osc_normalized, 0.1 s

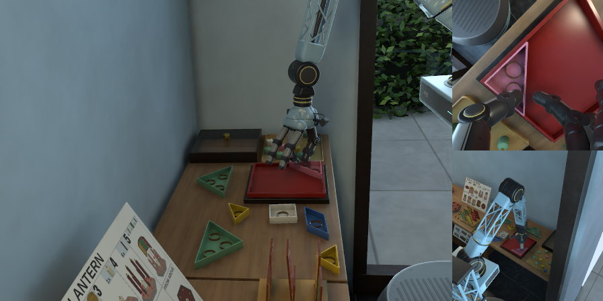R 566 -60 874, 5 7 -100, 79 60 8, 15, tips 0 -20 176, 30 112 167, 0 19 178, -30 111 167. Base. Camera 762 1536 1551, 3 -93 -37, -100 0 -6

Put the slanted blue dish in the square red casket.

[0.005, 0.118, 0.002, 0.000, 0.000, 0.000, 0.79, 0.000, 0.000, 0.000, 0.000, 0.000, 0.000, 0.000, 0.000, 0.000, 0.000, 0.014, -0.010, 0.000, 0.000, 0.000]
